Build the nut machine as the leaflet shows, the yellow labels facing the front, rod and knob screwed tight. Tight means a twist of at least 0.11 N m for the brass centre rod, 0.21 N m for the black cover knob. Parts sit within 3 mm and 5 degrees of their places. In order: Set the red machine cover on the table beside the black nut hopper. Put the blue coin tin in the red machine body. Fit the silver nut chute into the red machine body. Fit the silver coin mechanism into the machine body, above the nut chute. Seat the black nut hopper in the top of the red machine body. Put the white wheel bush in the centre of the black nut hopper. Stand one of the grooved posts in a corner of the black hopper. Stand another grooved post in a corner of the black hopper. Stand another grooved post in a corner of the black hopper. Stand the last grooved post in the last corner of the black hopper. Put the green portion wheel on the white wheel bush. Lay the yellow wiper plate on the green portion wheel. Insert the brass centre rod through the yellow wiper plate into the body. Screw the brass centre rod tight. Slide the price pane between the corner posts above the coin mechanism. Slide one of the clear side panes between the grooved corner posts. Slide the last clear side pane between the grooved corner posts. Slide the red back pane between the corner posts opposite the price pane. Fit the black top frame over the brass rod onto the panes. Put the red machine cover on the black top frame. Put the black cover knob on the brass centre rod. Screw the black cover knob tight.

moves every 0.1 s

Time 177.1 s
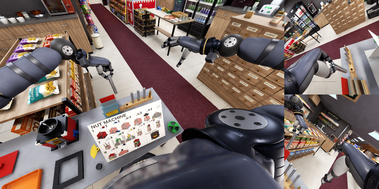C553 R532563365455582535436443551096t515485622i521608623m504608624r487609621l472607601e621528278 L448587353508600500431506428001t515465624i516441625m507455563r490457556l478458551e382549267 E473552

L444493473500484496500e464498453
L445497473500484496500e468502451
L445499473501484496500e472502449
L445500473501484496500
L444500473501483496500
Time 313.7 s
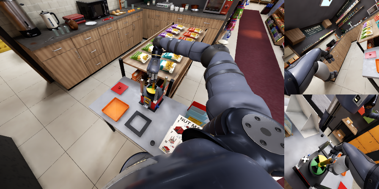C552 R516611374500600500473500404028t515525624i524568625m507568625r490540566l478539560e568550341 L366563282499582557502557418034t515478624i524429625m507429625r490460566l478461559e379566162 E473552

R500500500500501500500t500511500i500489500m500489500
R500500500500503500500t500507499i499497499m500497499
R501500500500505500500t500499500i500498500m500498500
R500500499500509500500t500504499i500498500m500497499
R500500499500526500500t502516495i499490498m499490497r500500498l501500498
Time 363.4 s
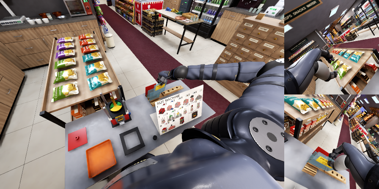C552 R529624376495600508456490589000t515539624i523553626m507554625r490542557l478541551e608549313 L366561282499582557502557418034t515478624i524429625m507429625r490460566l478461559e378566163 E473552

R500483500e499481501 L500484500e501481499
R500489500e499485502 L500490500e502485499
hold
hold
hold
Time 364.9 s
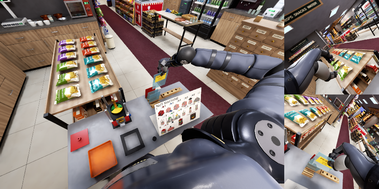C552 R524597373494600507457491590000t515539624i523553626m506554625r490542557l478541551e609546311 L366563282499582557502557418034t515478624i524429625m507429625r490460566l478461559e379567162 E473552

R457476476498500501500e478482524
R453485473498501501500
R452490472
R451493472498500501500
R451494472
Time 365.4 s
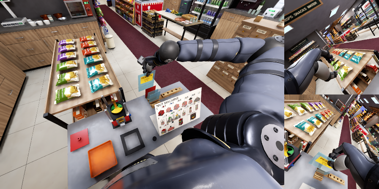C552 R499587358493600505458493590000t515539624i523553626m506554625r490542557l478541551e594536326 L366563282499582557502557418034t515478624i524429625m507429625r490460566l478461559e379567162 E473552

R451494472499501501500e452480528
R451493472499501501500e448480525
R451493471498500501500e445481520
R451494471498500501500
R451494472499501501500
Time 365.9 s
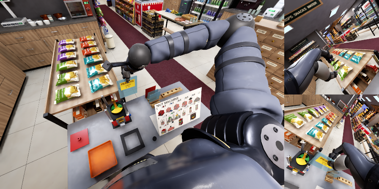C552 R472584342492600502459495591000t515539624i523553626m506554625r490542557l478541551e565526339 L366563282499582557502557418034t515478624i524429625m507429625r490460566l478461559e379567162 E473552

R452498472499501501500
R455505473499500502500e444494504
R470518482
R486528491
R497528498
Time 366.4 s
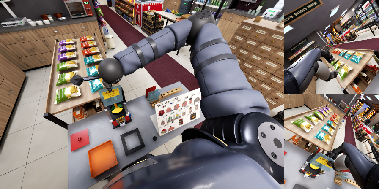C552 R453591331490600501460495591000t515539624i523553626m506554625r490542557l478541551e540527342 L367563282499582557502557418034t515478624i524429625m507429625r490460566l478461559e380567163 E473552

R501521500
R502512500
hold
hold
R499499500
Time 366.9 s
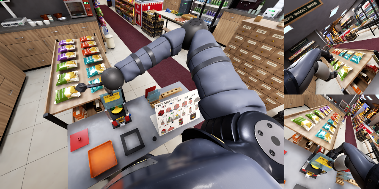C552 R452597331490599501459495591000t515539624i523553626m506554625r490542557l478541551e538531343 L366563282499582557502557418034t515478624i524429625m507429625r490460566l478461559e379567162 E473552

R500499501500501500500
R499500501500503501500
R498500501501504503500
R498500501
hold
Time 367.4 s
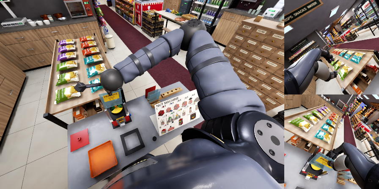C553 R451597331487599502463493593000t515539624i523553626m506554625r490542557l478541551e537531343 L366563282499582557502557418034t515478624i524429625m507429625r490460566l478461559e379567162 E473552

hold
hold
R500503501
R500506501
R500507502
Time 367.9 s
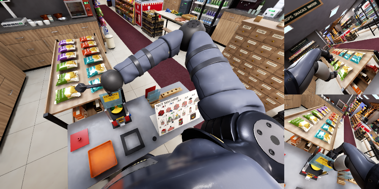C552 R451598332487599502463493593000t515539624i523553626m506554625r490542557l478541551e537532343 L366563282499582557502557418034t515478624i524429625m507429625r490460566l478461559e379567162 E473552

R500506502e498499499
R502504502e502499500
R503502502
R504501500
R503500498
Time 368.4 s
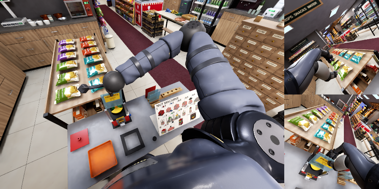C552 R452600333487599502463493593000t515539624i523553626m506554625r490542557l478541551e538532343 L366563282499582557502557418034t515478624i524429625m507429625r490460566l478461559e379567162 E473552

R502499497
R501499497
R501500497
R502500497
R502500500t500508498i499495498
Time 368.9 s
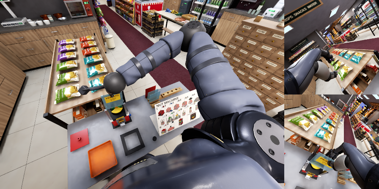C552 R453600331487599502463493593000t515539624i523553626m506554625r490542557l478541551e538533343 L366563282499582557502557418034t515478624i524429625m507429625r490460566l478461559e379567162 E473552

R502499502
R502500503500500499500
R501500503501499499500
R498501500501498498500
R496501497502498496500
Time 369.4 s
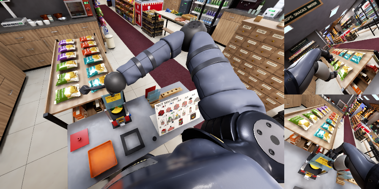C552 R453600332489599503462493592000t514539625i524552625m506554626r490542557l478541551e538532343 L366563282499582557502557418034t515478624i524429625m507429625r490460566l478461559e379567162 E473552

R495502497502498496500
R495502497502498496500
R496502497501499497500
R497502498
R498502499
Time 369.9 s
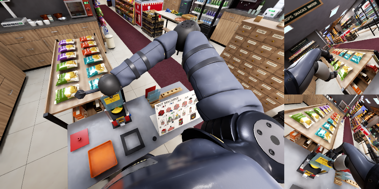C552 R451601331495600505459493591000t514539625i524552625m506554626r490542557l478541551e532532343 L366563282499582557502557418034t515478624i524429625m507429625r490460566l478461559e379567162 E473552

R498501499
R498501500501502500500
R498501500501503500500
R499500501500503500500
R500500502499503500500
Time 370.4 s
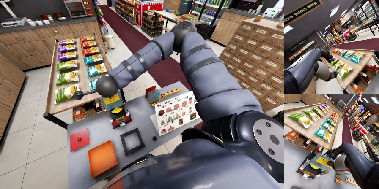C552 R450602331495600506462492592000t514539625i524552625m506554626r490542557l478541551e530532342 L366563282499582557502557418034t515478624i524429625m507429625r490460566l478461559e379567162 E473552

R500501502500504500500e496496499
R500501502500504500500e494497498
R500500500500501500500
R500500499500498500500
R501500499500497500500
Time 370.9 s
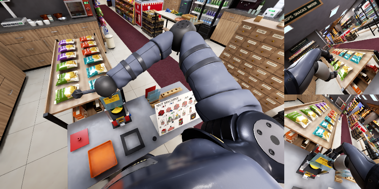C552 R450602331495600506465493593000t514539625i524552625m506554626r490542557l478541551e529532342 L366562282499582557502557418034t515478624i524429625m507429625r490460566l478461559e379567162 E473552

R502500499500497500500
R501500499
hold
hold
R499503499500500499500
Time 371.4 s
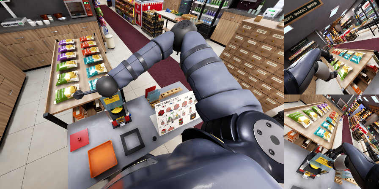C552 R450603331495600506463493593000t514539625i524552625m506554626r490542557l478541551e530532342 L366562282499582557502557418034t515478624i524429625m507429625r490460566l478461559e379567162 E473552

R499507499500499498500t501506498i499497499m500498499l501500501
R500510500500497499500t501505498r500500501
R500512500500496500500m500499499r500500502l501499502
R501512500500499500500t501504498i500497499r500499502
R501512500500503500500t501504499r500499502l500499502
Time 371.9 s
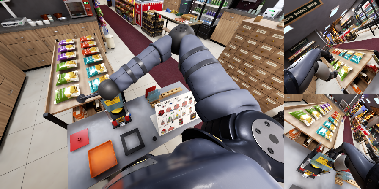C553 R450608331497600506460493591000t515539624i524553626m506554625r490542559l479541553e529535342 L366562282499582557502557418034t515478624i524429625m507429625r490460566l478461559e379567162 E473552

R500512499500505500500r500499502
R500512500500506500500i499498499l500500502
R500512500500506500500r500500501
R500512500500505500500r500500501e492506499
R501512500500504500500e491506498
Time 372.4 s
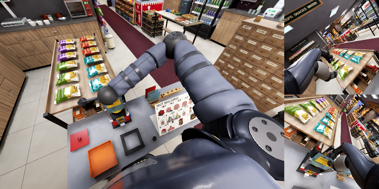C552 R450615331497600506469494595000t515538625i523553625m506555625r490541561l478540555e525540342 L366562282499582557502557418034t515478624i524429625m507429625r490460566l478461559e379567162 E473552

R501512500500504500500
R500512500500500500500r500500501l501499501
R500513500500496500500
R501513500500495500500t500503499
R501513500500496501500
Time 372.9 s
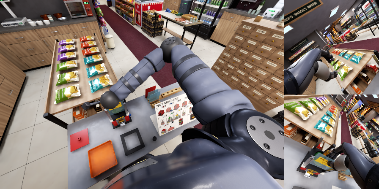C552 R450622331498600506467494594000t515538625i523553625m506555625r490541562l479539556e524544342 L366563282499582557502557418034t515478624i524429625m507429625r490460566l478461559e379567162 E473552

R500513500
R500513500500499500500
R500511500e496503499
R500510500e496503499
R500508500
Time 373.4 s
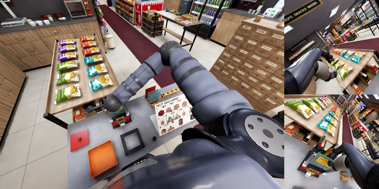C552 R450629331497600506465494594000t515538624i523553625m506554625r490541562l479539556e523548342 L366563282499582557502557418034t515478624i524429625m507429625r490460566l478461559e379567162 E473552

R500507499
R500506500
R501506500
R501506500
R500506500
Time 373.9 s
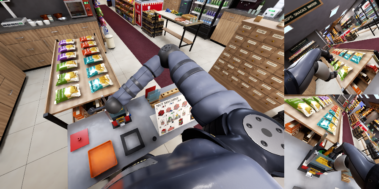C552 R450633331497600506465494594000t515538624i523553625m506554625r490541562l479539556e523551342 L366563282499582557502557418034t515478624i524429625m507429625r490460566l478461559e379567162 E473552

R500506500
R500506500
R500504500
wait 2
Rt501503499i500499500m500499500
R500499500t500501500
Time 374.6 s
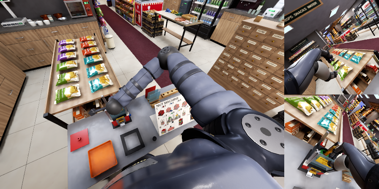C552 R450635331497600506465494594001t515538624i524553626m506555626r490541562l479539556e522552342 L366563282499582557502557418034t515478624i524429625m507429625r490460566l478461559e379567162 E473552

Rt500499500i500501500m500501500
Rt500498500i500502500m500502500
Rt500497500i500504500m500504500
Rt500495500i500505500m500505500
Rt500495500i500507500m500506500r500500502l500500501
Rl500500502
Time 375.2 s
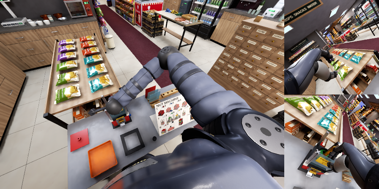C552 R450635331497600506465494594012t514533625i524559625m506560625r490541563l479539557e522552342 L366563282499582557502557418034t515478624i524429625m507429625r490460566l478461559e379567162 E473552

Rr500500502
R500498500t501498500i500503500m500502500r500500502l500500502
R500489500
R501478500e502485502
R502468502e506478501
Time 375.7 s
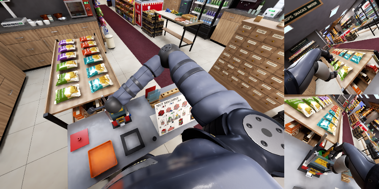C553 R450630331497600506465494594018t515530625i524564626m506564626r490541565l478539559e523549342 L366563282499582557502557418034t515478624i524429625m507429625r490460566l478461559e379567162 E473552

R507465505e513475502
R523475516e532478505
R539488529500499500500
R548499535500498500500
R550504536e563496499
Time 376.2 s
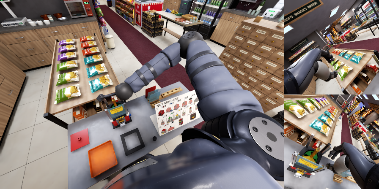C552 R465620342497600506464493593019t515530625i524564626m506564626r490541566l478539559e544540345 L366563282499582557502557418034t515478624i524429625m507429625r490460566l478461559e379567162 E473552

R549506536499498499500e559497493
R548506535500498499500e558498489
R547506534500498500500e561509484
R548506534500498500500 Le501498498
R550507535500498500500e550510478
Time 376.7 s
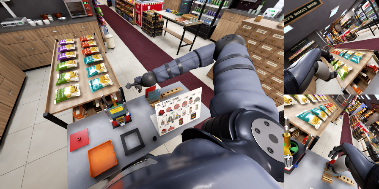C552 R489622359497600505461494592019t515530625i524564626m506564626r490541566l478539559e576541338 L366562282499582557502557418034t515478624i524429625m507429625r490460566l478461559e379566163 E473552

R549506536500498500500e546512476
R549509535e539513476
R547510535500498500500e532510478
R544517533e523511483
R539527529500499499500
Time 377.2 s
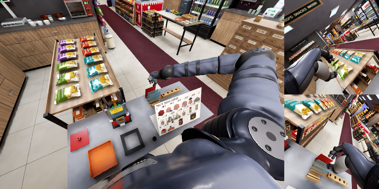C552 R517629381497600504457495590019t515530625i524564626m506564626r490541566l478539559e596547326 L366562282499582557502557418034t515478624i524429625m507429625r490460566l478461559e379567162 E473552

R525542518500498499500
R510552508
R502553502501499500500
R499546500
R499534499
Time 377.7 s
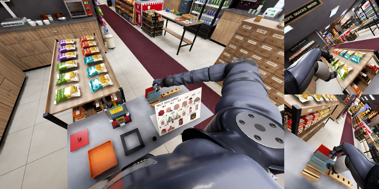C553 R524654386498600504455495589019t515530625i524564626m506564626r490541566l478539559e591558328 L366562282499582557502557418034t515478624i524429625m507429625r490460566l478461559e379567162 E473552

R500523499
R500512499e494505503
Re497500502
hold
hold
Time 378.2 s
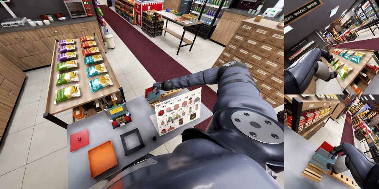C552 R524661385498600505455495589019t515530625i524564626m506564626r490541566l478539559e589562330 L366563282499582557502557418034t515478624i524429625m507429625r490460566l478461559e379567162 E473552

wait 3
R500499500
hold
hold
R500500500
hold
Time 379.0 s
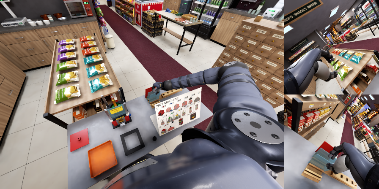C552 R524660385498600505455494589019t515530625i524564626m506564626r490541566l478539559e589561330 L366562282499582557502557418034t515478624i524429625m507429625r490460566l478461559e379567162 E473552

R500505501
R500513503499500500500
R500517503
R500515502
R500511500
